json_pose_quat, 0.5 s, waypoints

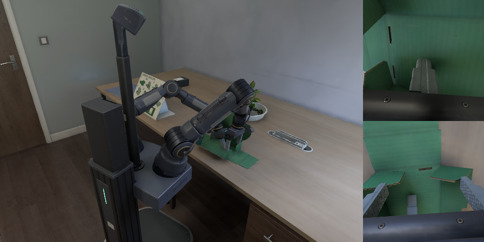R 466 -295 81, -7 8 -99, -98 16 8, 109. L 505 -227 15, -10 -47 -88, 22 85 -48, 0. Base. Camera -651 -725 848, 72 52 -46, 58 -81 0
{"right": {"position": [0.466, -0.295, 0.081], "rotation": [0.001, -0.645, 0.762, 0.054], "gripper": 0.109}, "left": {"position": [0.505, -0.227, 0.015], "rotation": [0.024, -0.118, -0.962, 0.247], "gripper": 0.000}, "base": [0.000, 0.000, 0.000]}

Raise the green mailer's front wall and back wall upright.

{"right": {"position": [0.487, -0.300, 0.069], "rotation": [-0.011, -0.644, 0.762, 0.064], "gripper": 0.046}, "left": {"position": [0.502, -0.226, 0.002], "rotation": [0.029, -0.118, -0.963, 0.241]}, "base": [0.000, 0.000, 0.001]}
